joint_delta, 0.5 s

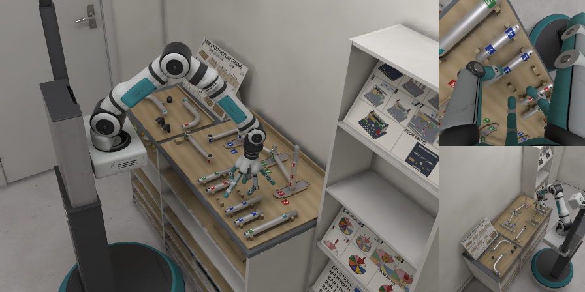R joints 27 41 101 -7 46 -119, 506 -248 128, -16 -2 -99, -12 99 0, 59, tips 0 -37 146, 112 -37 130, 22 30 147, -22 30 147, -113 -37 129. Torso joints 719. Base. Camera -228 -1590 1488, 34 72 -60, 91 -42 1

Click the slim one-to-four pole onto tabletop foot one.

R499495502500503500501t500500500i500500500m500500500r500500500l500500500 T455 B500500500
